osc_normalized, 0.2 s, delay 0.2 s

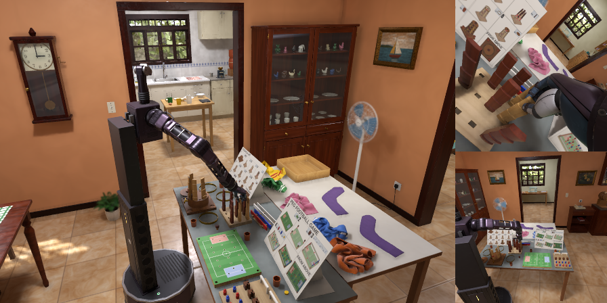R 402 -463 163, 0 0 -100, 99 -14 0, 3, tips 15 34 104, 18 52 104, 4 49 102, -9 34 56, -18 33 50. Base. Camera -534 -1723 1127, 52 77 -38, 82 -57 -2

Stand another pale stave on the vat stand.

[0.000, -0.001, 0.096, 0.000, 0.000, 0.000, 1.00, 0.000, 0.000, 0.000, 0.000, 0.000, 0.000, 0.000, 0.000, 0.000, 0.000, 0.000, 0.000, 0.000, 0.000, 0.000, 0.000, 0.000, 0.000]
